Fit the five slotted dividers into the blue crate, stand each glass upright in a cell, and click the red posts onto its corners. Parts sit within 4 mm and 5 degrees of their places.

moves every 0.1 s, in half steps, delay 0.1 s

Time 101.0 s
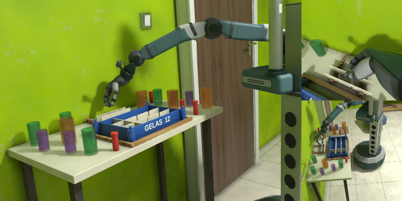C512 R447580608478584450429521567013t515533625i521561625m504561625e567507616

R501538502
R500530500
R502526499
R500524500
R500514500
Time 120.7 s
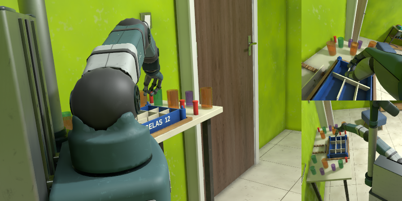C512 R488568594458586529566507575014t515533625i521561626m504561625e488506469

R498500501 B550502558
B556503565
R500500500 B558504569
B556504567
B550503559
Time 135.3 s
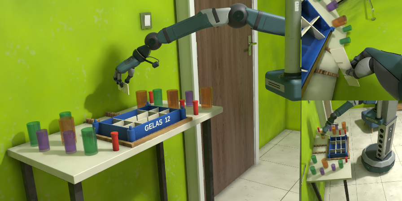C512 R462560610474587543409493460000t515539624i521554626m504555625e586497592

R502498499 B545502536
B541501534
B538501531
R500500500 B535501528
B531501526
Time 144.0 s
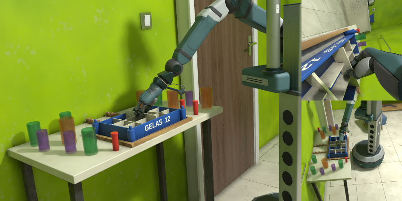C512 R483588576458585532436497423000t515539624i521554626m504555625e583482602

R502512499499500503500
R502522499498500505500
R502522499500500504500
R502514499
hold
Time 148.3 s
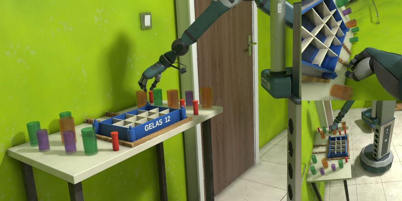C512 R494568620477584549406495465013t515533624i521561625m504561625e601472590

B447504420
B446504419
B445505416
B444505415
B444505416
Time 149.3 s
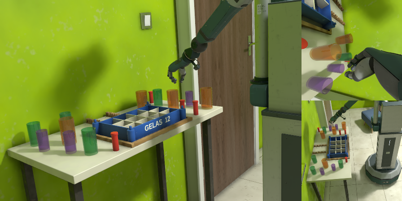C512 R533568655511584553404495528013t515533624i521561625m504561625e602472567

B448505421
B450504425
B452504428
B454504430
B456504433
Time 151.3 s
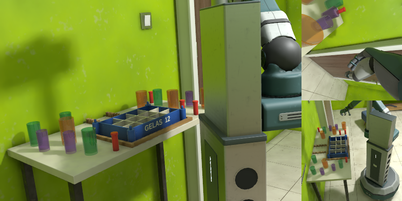C512 R584568661540584536439495579013t515533624i521561625m504561625e587472549

B500501521
B500501528
R499500498 B500501534
R497498499 B500501540
B500501545
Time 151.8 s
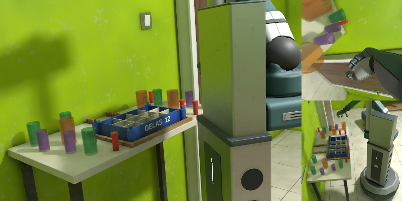C512 R564568660536584540431495572013t515533624i521561625m504561625e580472550

R498500501500500500500 B500501551
B500501557
R499500498 B499501561
B499501565
R499498498 B499501570
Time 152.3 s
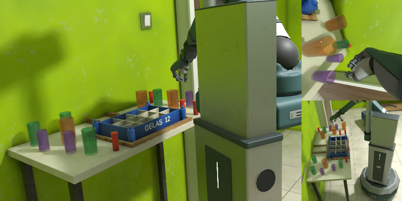C512 R526568654526584547417495555013t515533624i521561625m504561625e566472549

B499501574
B499501577
B499501580
B499501582
B499501583
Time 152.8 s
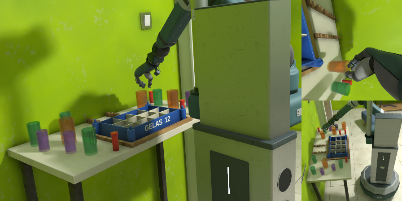C512 R480568632511584553404495529013t515533624i521561625m504561625e548472544

R498500498 B498501584
B498501586
B499502587
B499502586
B499502584
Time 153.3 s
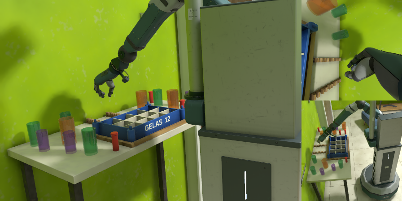C512 R438568594494584553400495497013t515533624i521561625m504561625e530472532

B499502584
B499502583
B499502580
B499502578
B499502575
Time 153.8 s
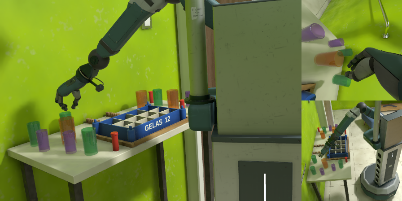C512 R411568547478584549406495467013t515533624i521561625m504561625e518472516

B499502571
B499502567
R501500501 B499502563
B499502558
B499502553
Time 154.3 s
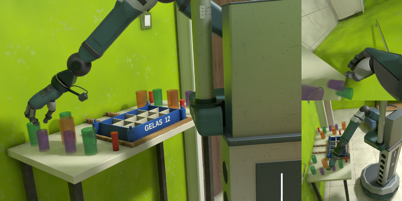C512 R401568505467584543417495445013t515533624i521561625m504561625e513472501

B500502548
R500498500 B500502542
B499502535
B499502529
R500500500 B500502525
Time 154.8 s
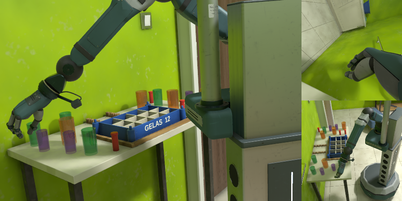C512 R400568479461584537426495433013t515533624i521561625m504561625e511472491

R501500502 B500502518
R500500504 B499502510
hold
hold
hold
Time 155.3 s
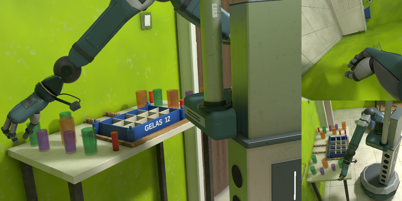C512 R400568473460584536428495431013t515533624i521561625m504561625e511472489

B500500500
hold
hold
hold
hold
R497484517496506497500t500497500i500503500m500504500
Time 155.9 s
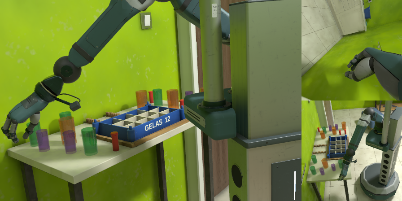C512 R400568473460584536428495431013t515533624i521561625m504561625e511472489

R493472535493514495500t500485500i500515500m500515500
R489476555487522493500t500481500i500518500m500519500
R487490567485526492500
R486500574482530491500
R487500576482530491500t500497500
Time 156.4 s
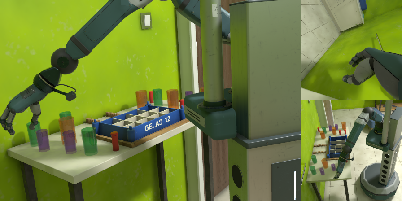C512 R399564483469589534419494442046t515516625i521578626m504578625e511471493

R489498575483530493500
R489498575483530493500
R488498573483530493500
R488498573483530493500
R488498573484530495500
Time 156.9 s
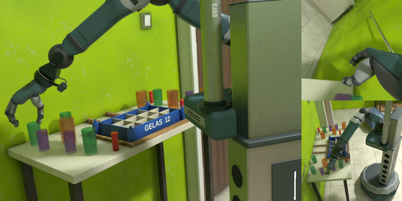C512 R395564504486596524404493471051t515513625i521580626m504580625e507475502

R490500572484530495500
R490500572484530495500
R489498571484530495500
R489498571484530495500
R490502570483530497500
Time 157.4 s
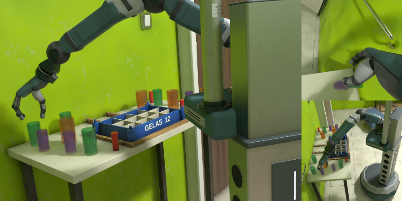C512 R392564522497599511400496500051t515513625i521580626m504580625e504480510

R493512562486528498500
R494524550487524497500
R496540531493514499500
R499552516497506499500
R501536506
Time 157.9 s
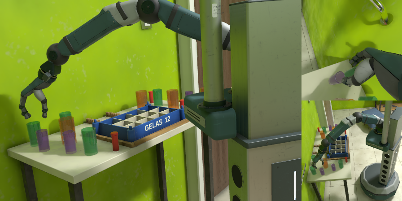C512 R390571534500600500402500520051t515513625i521580626m504580625e500488515

R499512503
hold
hold
hold
R512522496
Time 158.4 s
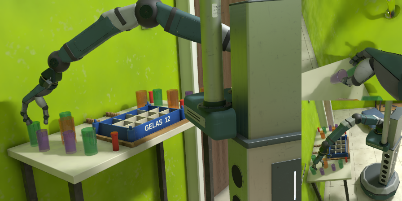C512 R390574535500600500402500521051t515513625i521580626m504580625e499489516

R521544494501500502500
R515550495
R505542497
R500526500
hold
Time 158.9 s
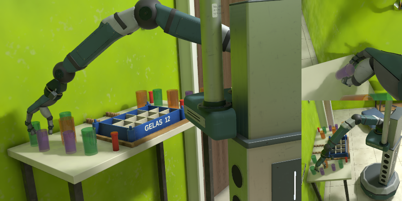C512 R393585534500600500402500521052t515513625i521580626m504580625e498491516

hold
Rt500506500i500495500m500495500
hold
Ri500495500
Rt500505500i500494500m500495500
Rt500504500i500495500m500495500
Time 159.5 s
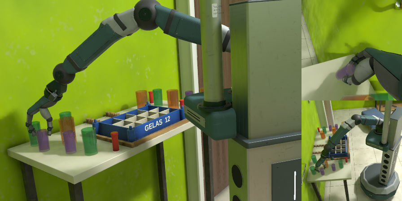C512 R393585534499600500402499521041t515519625i521575626m504576625e498491516

Rt500504500i500494500
Rt500499500i500499500m500495500
Rt500503499i500497499m500499500
Rt501509498i500495498
Rt501515497i500492498m500499499
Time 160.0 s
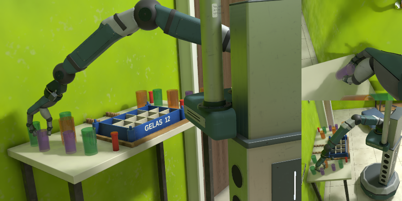C512 R393585534499600500402499521036t515520624i521571625m504571625e498491516

Rt501515497i500491498m500497499
Rm500496499
hold
hold
R502464499
R502426499
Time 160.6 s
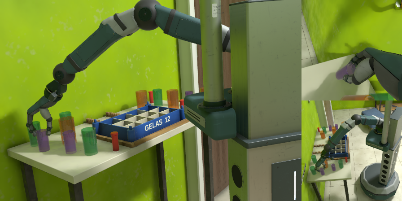C512 R393584534500600500402500521034t515522624i522571625m504571625e499489515

R502402499
R504400500
R520410504
R544426507500502500500
R574456510500504500500
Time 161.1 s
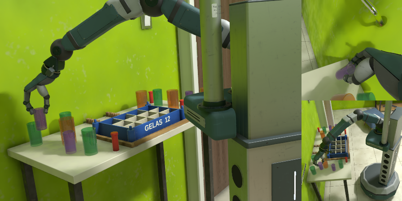C512 R396560534499600500402499521034t515522624i522571625m504571625e508475514

R594484513499506498500
R602498516499508498500
R605500517499508498500
R605502517499508498500
R604502515500508500500
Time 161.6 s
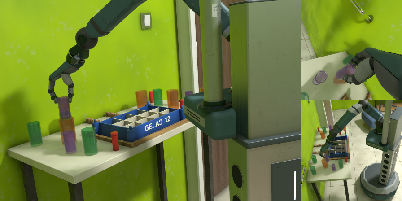C512 R421556538499600500404499527034t515522624i522571625m504571625e526459513

R605500517500508500500
R605500517501508497500
R605500517499510498500
R603500518499512498500
R603500518499512498500
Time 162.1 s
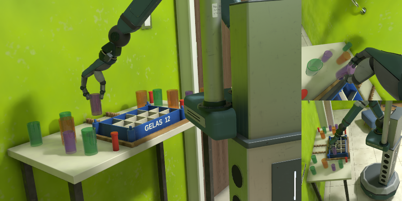C512 R449557542499600500407499536034t515522624i522571625m504571625e545449511

R603504518501512497500
R593518516501512497500
R577536515499510498500
R544552511499506498500
R514554506
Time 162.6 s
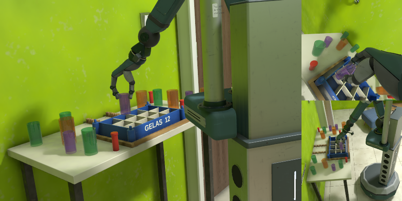C512 R473562546499600500411499545034t515522624i522571625m504571625e554446509

R502536504
R501512502500500500500
Rt502513497i499491498m500495498
hold
hold
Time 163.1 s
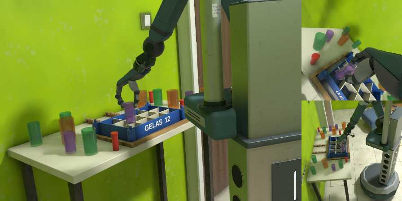C512 R474568546500600500411500545034t515522624i521571625m504571625e551448511

R505500502502498499500
R512506501
R509520500502498499500
R503536501
R500550500
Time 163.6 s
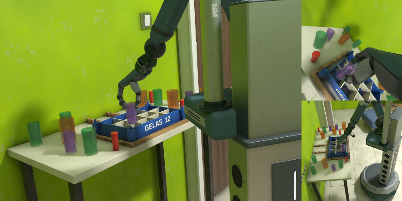C512 R475571546500600502410499544034t516521624i521571625m504571625e548449513

R500554500
R502546499
R502534499
R500518500
hold
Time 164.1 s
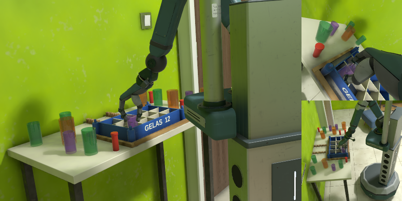C512 R475583546500600501410500544034t516521624i521571625m504571625e539453517

hold
Rt500510499i500493499m500497499
Rt500503500i500498500m500499500
Rt500499500i500501500m500501500
Rt500497500i500504500m500503500
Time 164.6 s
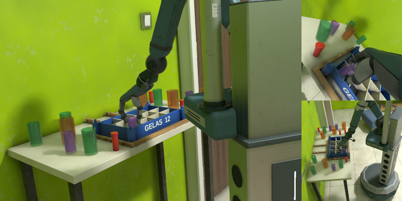C512 R475583546500600502410500544036t515520624i521571625m504571625e539453517

Rt500496500i500505500m500505500
Rm500504500
Rm500503500
Ri500502500m500502500
R500494500
R497466499
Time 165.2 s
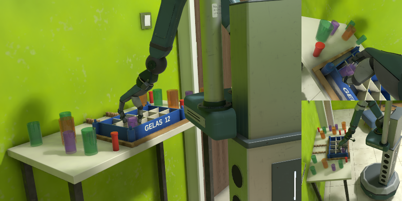C512 R475583546500600501410500544045t515516624i521577625m504577625e539453517

R491438496501496502500
R474440488504488500500
R457458481508480498500t500497500i500503500m500503500
R442480473510474497500
R435492468512470496500t500498500
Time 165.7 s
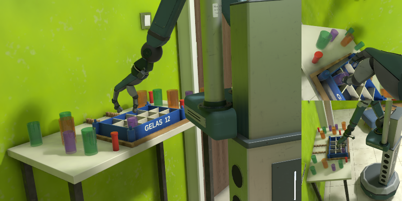C512 R470572544500600505407498536047t515516624i521578625m504578625e546449512

R429498466513468498500
R426500464513470498500
R425502462513470498500
R422500461513470500500
R419500460514470502500
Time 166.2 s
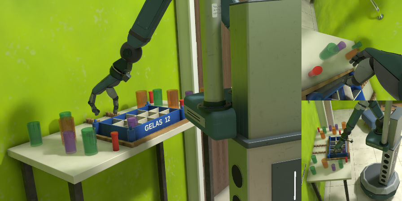C512 R449571535500598518400499506051t515514624i521580625m504580625e534454511

R418500458514470502500
R416500457515470499500
R417500459515470499500
R430500464513476503500
R447502471510482502500
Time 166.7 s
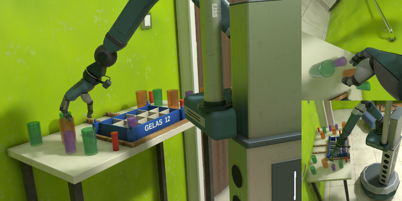C512 R426571525493595530402500478051t515514624i521580625m504580625e522461508

R471514483505490502500
R490524494
R499518498
hold
hold
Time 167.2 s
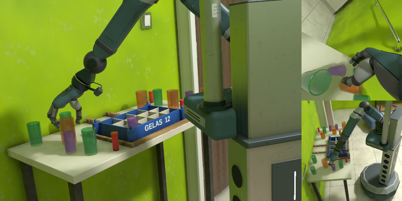C512 R421574523490594533404500472051t515514624i521580625m504580625e518465508

hold
hold
R498524501
R496546502
R496552502
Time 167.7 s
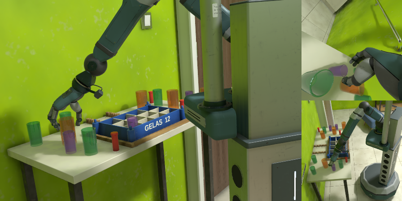C512 R421579523490594533404500472051t515514624i521580625m504580625e515467508

R498542501
R502522499
hold
hold
R500500500t500506500i500495500m500495500
hold
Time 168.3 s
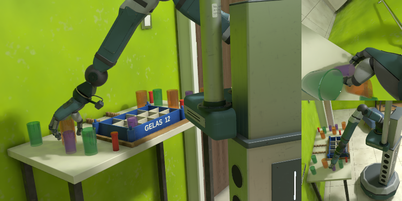C512 R421585523490594533404500472051t515514624i521580625m504580625e512470509

Ri500495500
Rt500504500i500495500m500496500
Rt500504500i500495500m500496500
Rt500504500i500495500m500496500
Rt500499500i500501500m500496500
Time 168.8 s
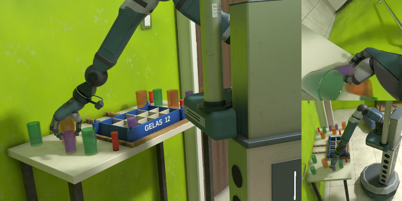C512 R420585523490594533404500472037t515520625i521572626m504573625e512470509

Rt500503499i500498499m501500500
Rt500508499i500495499m500499500
Rt501513497i499492498m500498499
Rt501510498i499494499m500498499
Rt501510498i499494499m500497499
Ri500493499
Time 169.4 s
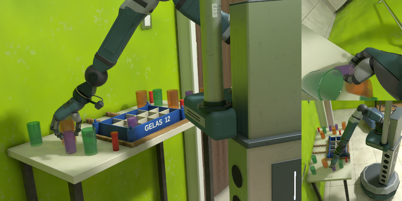C512 R420585523490594533404500472035t515522624i521572625m504572625e512470509

Rm500496499
hold
R500494500t501510498
R500462500t501511498
R503424501i500492499
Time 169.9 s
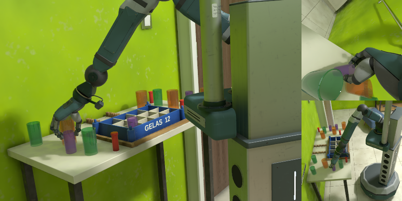C512 R420584523490594533404500472035t516522624i521572625m504572625e514468508

R517402507500502500500t500512498
R534402519500504500500t500513497i499491498m500496499
R559424533500508500500
R581450544500512500500
R593476552500514500500t501513498
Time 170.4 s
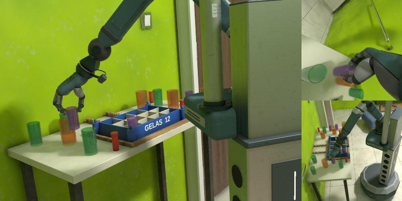C512 R430562527491594533403499476034t515522624i521571625m504572625e531455508

R597492554499516498500
R598500556499516498500
R599502558501518497500
R599500560502518499500
R599500560500520500500
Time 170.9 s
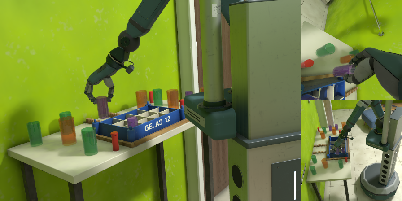C512 R453560540496594534401500489034t515522624i521571625m504572625e545449509

R601500559499522498500
R601502559499524498500
R599506558500524500500
R592514554502524499500
R563534540501516497500
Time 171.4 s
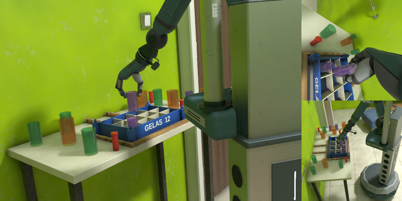C512 R481561555503594534401499512034t515522624i521571625m504572625e561445508

R532550524501508497500
R511538512
R505514506
hold
hold
